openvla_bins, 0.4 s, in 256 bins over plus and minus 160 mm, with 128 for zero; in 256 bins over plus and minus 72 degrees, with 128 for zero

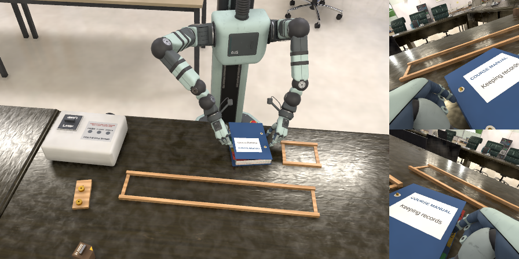R 158 50 1549, 52 59 62, 4 71 -70, 33, tips 11 7 105, 12 70 106, 5 37 61, -8 34 54. L 323 44 1558, -52 63 58, -7 -71 70, 34, tips 11 -7 105, 12 -71 106, 5 -37 61, -8 -34 54. Base. Camera 1170, 0 -71 -71

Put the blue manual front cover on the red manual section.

121 128 127 128 128 128 111 128 127 128 128 130 128 128 128 129 128 128 128 133 127 127 128 128 128 112 128 129 128 128 127 128 128 128 129 128 128 129 128 128 128
